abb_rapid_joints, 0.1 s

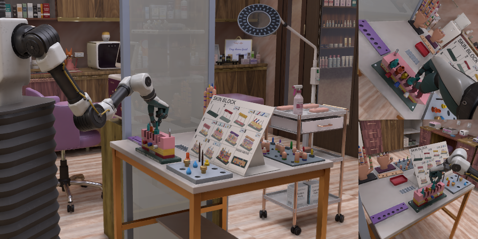R joints 21 17 93 6 -78 17, 540 -359 154, 0 0 -100, 96 -29 0, 1, tips 15 35 124, 16 57 125, 7 45 65, -10 42 58, -21 41 52. Torso joints 438. Base. Camera -1363 -1356 588, 89 41 -19, 42 -91 0
MoveAbsJ [20.6,16.6,93.4,5.9,-78.2,16.9], vmax, fine, tool0;
g_MoveTo 1.5;
Set_thumb [15.3,34.7,124.2];
Set_index [15.9,57.4,125.0];
Set_middle [6.8,44.9,64.8];
Set_ring [-9.9,41.8,57.7];
Set_little [-21.5,40.9,52.3];
Set_torso [438.0];
Set_base [0.0,0.0,0.0];

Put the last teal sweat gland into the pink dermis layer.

MoveAbsJ [19.7,16.0,90.9,5.3,-74.9,16.8], vmax, fine, tool0;
g_MoveTo 0.5;
Set_thumb [15.9,40.9,122.6];
Set_index [16.7,51.7,123.0];
Set_middle [6.7,44.4,65.0];
Set_ring [-10.0,41.9,57.5];
Set_little [-20.9,40.4,52.5];
Set_base [0.1,-0.1,0.0];
